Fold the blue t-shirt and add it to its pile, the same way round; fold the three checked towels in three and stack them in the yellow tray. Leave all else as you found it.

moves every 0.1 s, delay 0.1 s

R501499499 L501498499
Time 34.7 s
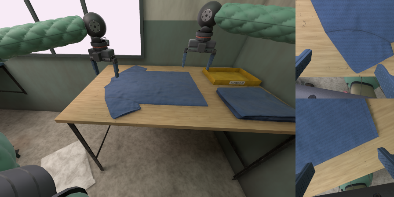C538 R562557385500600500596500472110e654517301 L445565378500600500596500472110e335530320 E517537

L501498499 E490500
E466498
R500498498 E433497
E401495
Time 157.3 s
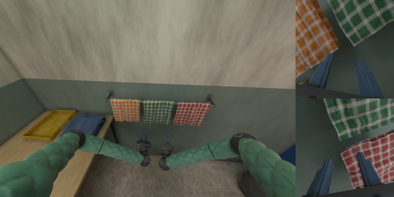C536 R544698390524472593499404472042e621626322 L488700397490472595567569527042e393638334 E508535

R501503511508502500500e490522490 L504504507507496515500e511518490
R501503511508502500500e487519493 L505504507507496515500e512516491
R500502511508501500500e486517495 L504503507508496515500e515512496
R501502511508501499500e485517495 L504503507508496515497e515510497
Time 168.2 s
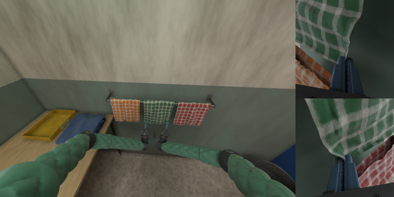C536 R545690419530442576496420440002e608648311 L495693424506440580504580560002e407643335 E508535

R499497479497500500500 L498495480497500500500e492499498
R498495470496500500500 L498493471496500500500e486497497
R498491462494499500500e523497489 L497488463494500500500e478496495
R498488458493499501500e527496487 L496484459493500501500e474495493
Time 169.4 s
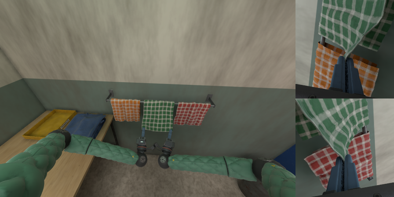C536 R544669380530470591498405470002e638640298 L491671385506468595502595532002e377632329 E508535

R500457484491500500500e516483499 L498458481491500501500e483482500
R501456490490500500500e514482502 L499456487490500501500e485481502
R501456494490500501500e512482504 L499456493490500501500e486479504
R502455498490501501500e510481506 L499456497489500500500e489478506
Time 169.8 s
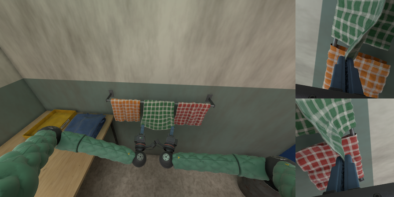C536 R544652374530485594499401484002e646633297 L491653378506483598501599517002e369625329 E508535

R501456499489500501500e508481508 L499455499489500500500e490477507
R501455499489500501500e507481509 L500455499490500501500e492478508
R501455499490500501500e506480510 L500454499490500501500e494477509
R501453499490500501500e504479512 L500452499489500501500e496474510
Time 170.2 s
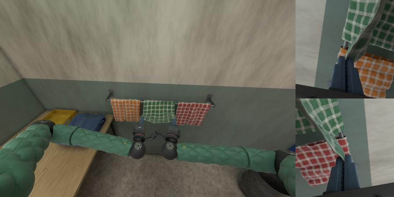C536 R545633374530500595500400500002e651624299 L490634378507499600500600501002e364615331 E508535

R501454498489500501500e502479513 L500454499489500501500e497475511
R500455499489500501500e500480514 L500454499490500501500e499475511
R500454500490501501500e498479515 L500454500490500501500e501474512
R500455501491501501500e497479516 L501454501490500501500e502474512
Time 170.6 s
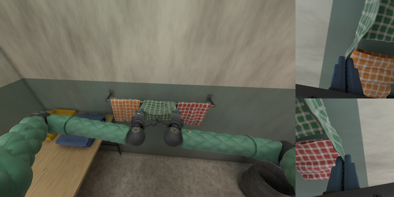C536 R545614374530516594501401516002e652616304 L490615378507515599499599485002e362604335 E508535

R501455504491500500500e497478516 L501454503490500501500e503473512
R501456506491500500500e497478516 L501456505491500501500e503473513
R501457508492500501500e495478517 L501456508491500501500e504473511
R501457510492500501500 L502456510491500500500e504472511
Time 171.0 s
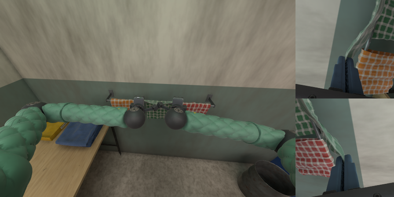C536 R545596376530529591502404530002e650606312 L490597380506529595498596471002e363593340 E508535

R501455512491500501500 L502455511491500500500
R502455512491500501500 L501456512491500501500
R502457511492500501500 L501457511491500501500
R501456510492500501500 L502455511491500501500
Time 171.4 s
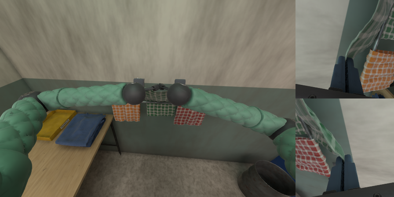C536 R545577382530541586503409542002e647596319 L490578385506542591497591458002e365580344 E508535

R501457509492500501500e493469515 L502456509492500501500
R502455509492500500500e499452513 L501454509492500500500
R501455507492500500500e502444510 L501455508493500500500
R501455507492500501500e499448508 L502455507493500501500
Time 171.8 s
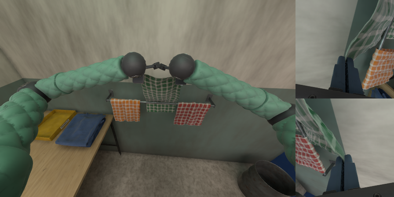C536 R546559386530551581503415553002e644581325 L491559390506553585497585447002e368569348 E508535

R501456507493500501500e499453505 L502456507493499501500
R502455508493500501500 L501454508493499501500
R501455507493500501500e502438496 L502454508493500501500e511473508
R501458507493500501500e506425489 L502456507493500500500e505460501
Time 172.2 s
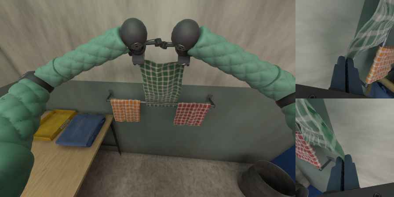C536 R546542390529560574504422562002e643560328 L491541394505562579496579438002e373558352 E508535

R502458505494500501500e505432487 L501461505494500500500e499450494
R501466502495500501500e499456491 L500467502495500500500e499460495
R500478501496500500500e498474495 L500478501496500500500e501478497
R501486502e498484497 L501486502e502487499
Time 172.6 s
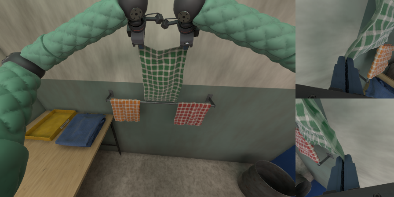C536 R546526392529566569505427568002e645532324 L491526396505568573496573432002e374539350 E508535

R501494502e499495499 L501493503e501495500
Re499501501
hold
hold
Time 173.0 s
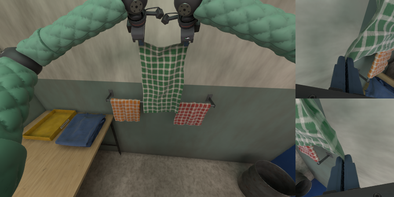C536 R546524393529567568505428569002e644526322 L491524397505569572496572431002e374534349 E508535

R500498497 L500498496
hold
R500498497 L500498497
L500499497499500500500
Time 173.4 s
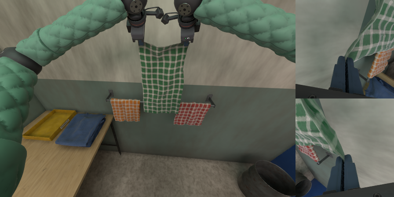C536 R546524393529567569505428569002e644526322 L491524397505569572496572431002e373534349 E508535

hold
hold
L501498498
hold
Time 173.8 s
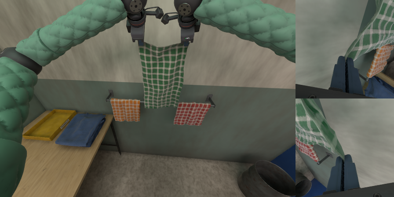C536 R546524393529567568505428569002e644526322 L491524397505570572496572430002e373534349 E508535

hold
hold
hold
hold
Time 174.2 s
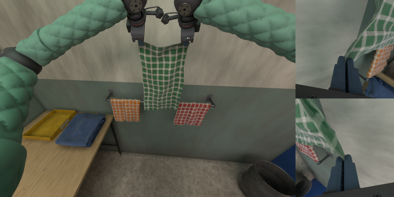C536 R546524393529567568505428569002e644526322 L491524396505570572496572431002e374534349 E508535

hold
hold
B501501503
B503502510
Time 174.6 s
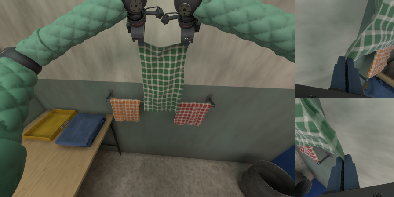C536 R546524393529567568505428569002e644526322 L491524397505570572496572431002e374534349 E508535

B505505520
R497499499499500500500 B508507529
B511509537
B513512547
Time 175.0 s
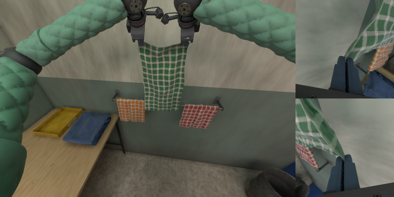C536 R546524393529567568505428569002e645526320 L491524397504570572496572431002e375534351 E508535

B514514554
B516515559
R500497496 B518518568
B519519573
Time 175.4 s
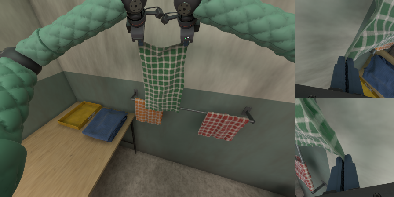C536 R546524393529568568505428569002e647526317 L491524397505570572496572430002e377534351 E508535

B520520576
B521521579
B521521580
B522522584
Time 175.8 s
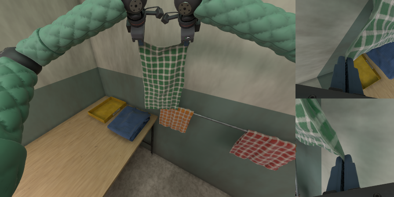C536 R546524393529568568505428569002e648526316 L491524396505570572496572430002e378534351 E508535

B522522584
B521522582
B521521580
B520520576
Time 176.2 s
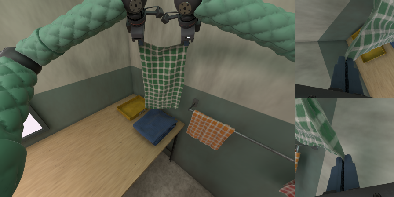C536 R546524392529568568505428570002e648526316 L491524396505570572496572430002e378534351 E508535

B519519573
B518518568
B516516562
B514514556
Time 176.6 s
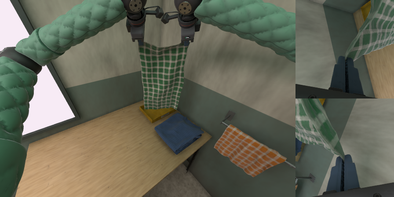C536 R546524392529567568505428569002e648526317 L491524396505570572496572430002e378534350 E508535

B513512549
B511510540
B508508531
B506506522
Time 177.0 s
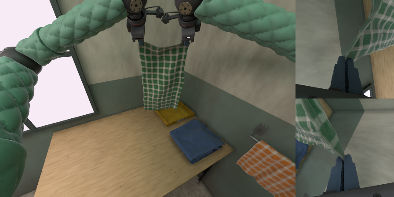C536 R546524392529567568505428569002e647526319 L492524396505570572496572430002e377533350 E508535

B504503512
hold
hold
hold
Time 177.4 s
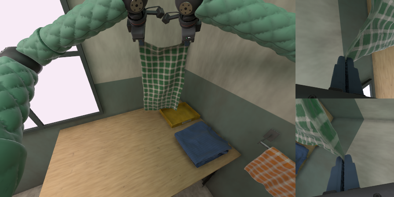C536 R547524392529567568505428569002e646526321 L492524396505570572496572430002e375533349 E508535

hold
hold
R499499499
hold
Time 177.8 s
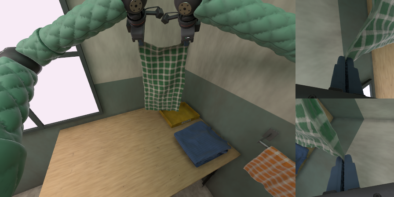C536 R546524393529568568505428569002e644526322 L491524397505570572496572430002e373534349 E508535

hold
hold
hold
hold
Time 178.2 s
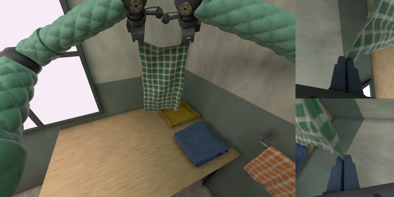C536 R546524393529568568505428569002e645526322 L491524396505570572496572430002e374534349 E508535

hold
hold
hold
hold
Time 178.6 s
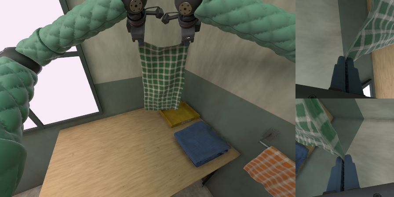C536 R546524393529568568505428569002e645526322 L491524397505570572496572430002e373534349 E508535

hold
hold
hold
hold
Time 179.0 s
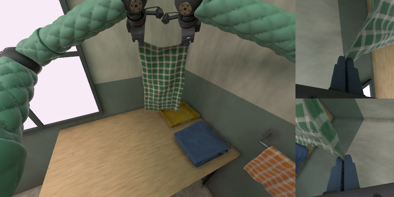C536 R546524393529568568505428569002e645526322 L491524396505570572496572430002e374534349 E508535

hold
hold
hold
hold
hold
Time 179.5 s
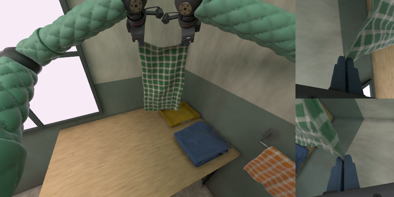C536 R546524393529568568505428569002e645526322 L491524397505570572496572430002e374534349 E508535

hold
hold
hold
hold
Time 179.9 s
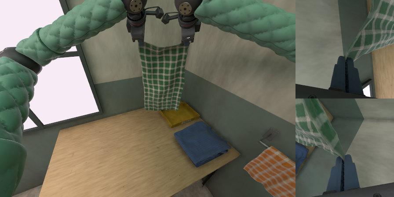C536 R546524393529568568505428569002e645526322 L491524396505570572496572430002e374534349 E508535

hold
R501499500e500500500 L502499499
R502499502e502495497 L503499501
R504500505500499500500e503495496 L504500503500499500500
R505501508500498500500e504495495 L505501505500498500500
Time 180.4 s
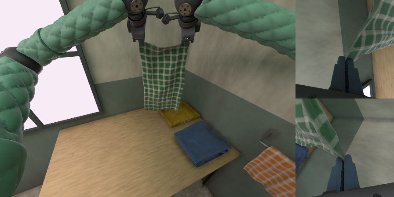C536 R547524394529567568505428569002e645525321 L492524397505570572496572430002e374534349 E508535

R507503512499498500500e504493494 L507503508499498500500
R509502515499498500500e505491492 L509504511499498500500
R511504518499497500500e505499495 L510504513500497500500
R512506520499496500500 L511505515500497500500
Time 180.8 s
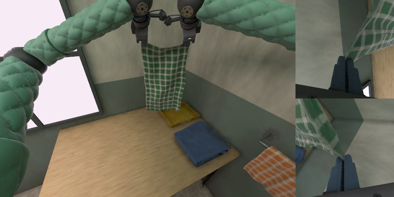C536 R550526400527568568502429570002e647519317 L495526402502571571498571429002e377534352 E508535

R513507523499496500500 L513506517499497500500
R513507524500496500500 L514508517499497500500
R514509526500496500500 L513509518499496500500
R513509525499496500500 L513509517499496499500
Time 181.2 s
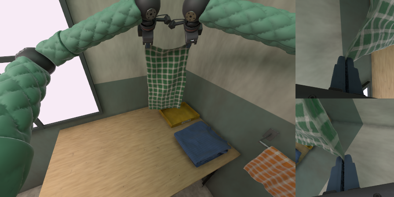C536 R555530411523569568498430572002e650523316 L500530410499572570501570428002e383535355 E508535

R513509524499497500500 L513509517499496499500
R512509523500497500500 L513510517500497500500
R512511524500496500500 L512511517500497500500
R513511525499496500500e498520508 L513511517499496500500
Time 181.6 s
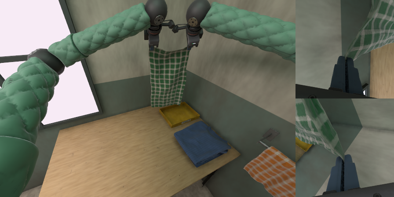C536 R560534422520570568495431572002e651528316 L505535418495572569505569428002e390537358 E508535

R513511524499496500500 L513511517499496500500
R513512524499496500500 L513512518499496499500
R513513525499496499500 L513513517499496499500e522507508
R512512524499496499500 L513512517499497500500e521505507
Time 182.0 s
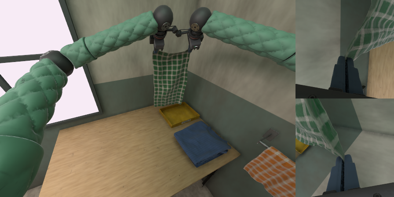C536 R566541433515572568491433573002e651534318 L511541426492574567510567427002e398539361 E508535

R512512524500496500500 L513512517500497500500
R512513524500497500500 L513513517500496500500
R512514524499497500500 L514514517499496499500
R512513524499496500500 L513515517499497499500
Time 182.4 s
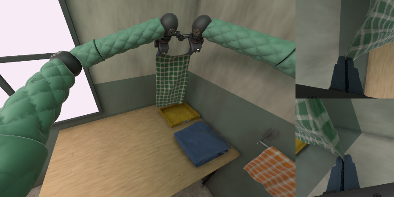C536 R572547445512573568487434574002e651538319 L517547434488575565514566427002e406540364 E508535

R511514524499496500500e489510512 L512515517499497500500
R511514524499496499500e489509511 L512513517499496500500
R511513524500496499500 L513513516499496500500
R512514524500496500500 L513515517499497499500
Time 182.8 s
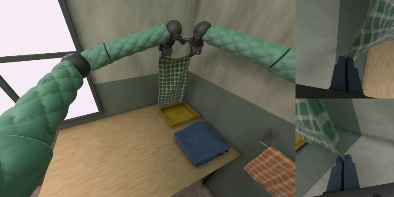C536 R577554456509574567482435574002e649541321 L523554442484576563518565426002e414543366 E508535

R512515523499497500500 L513515517499497499500
R512516524499497499500 L513516517499496499500
R511516524499496499500 L514516516499496499500
R511516523499496499500 L514517516499496499500
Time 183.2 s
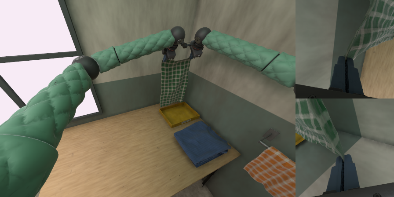C536 R583561467505575566478437574002e646545324 L529561450482578560523563426002e424546368 E508535

R512518523498496499500 L513519516499496500500
R512519523498496499500e478511518 L514520516499496500500e533510501
R512519522499496499500e477511518 L514520516498497499500e535509502
R511518521499497499500e476511518 L513518515498497499500
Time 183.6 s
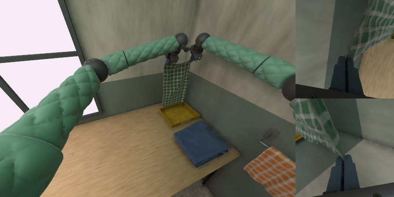C536 R588570477502577564473439575002e641549327 L536570458479579558527561426002e434549369 E508535

R509517518499497499500 L511516512499497499500
R507514515499497499500 L509513510500497499500
R506510511 L507511508500498499500
R503507509500499500500 L505508506499499499500
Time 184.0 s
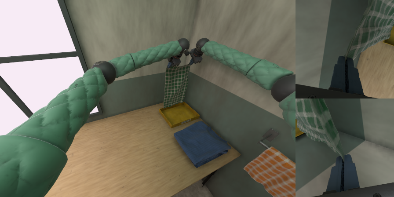C536 R593578485500578562469441574002e636552331 L541578464477580555531560426002e443552369 E508535

R502505506500499500500 L503506503499499499500
R501502503 L501503501
L500500500
hold
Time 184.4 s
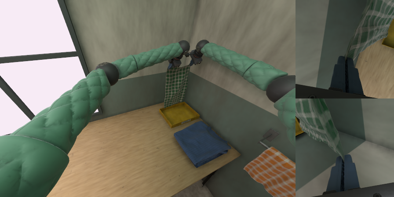C536 R594581488499578562468441574002e634554333 L542581466477581554532559426002e447554369 E508535

hold
hold
hold
R498498499 L498498499
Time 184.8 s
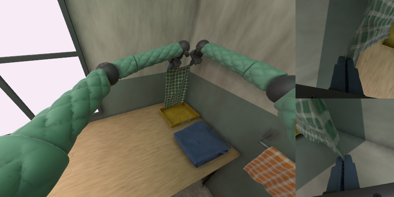C536 R594581488499578562468441574002e634554333 L542581466477581554532559426002e447554369 E508535

R496498500 L496498500
R495498500 L496498501
L497499500
R497497499
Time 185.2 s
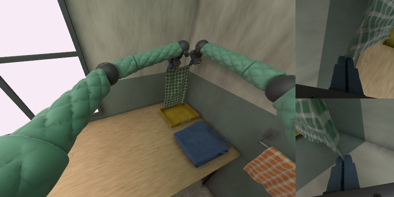C536 R593581489499578562468441574002e633554333 L542581467477581554532559426002e447554369 E508535

L498498498
hold
hold
hold
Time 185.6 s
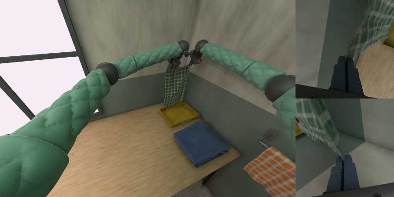C536 R593581489499578562468441574002e633554333 L541581466477581554532559426002e447554369 E508535

hold
R498498498
hold
hold
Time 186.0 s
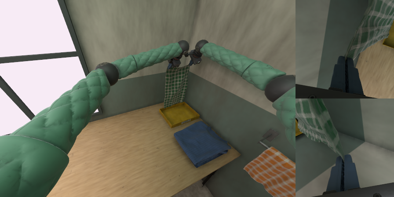C536 R593581489499578562468441574002e633554333 L541581467477581554532559426002e447554369 E508535

hold
hold
hold
hold
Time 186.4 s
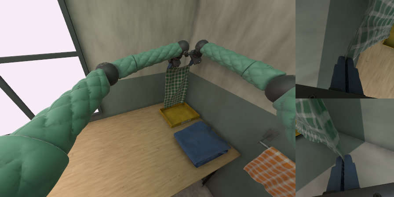C536 R593581489499578562468441574002e633554333 L541581467477581554532559426002e447554369 E508535

hold
hold
hold
hold
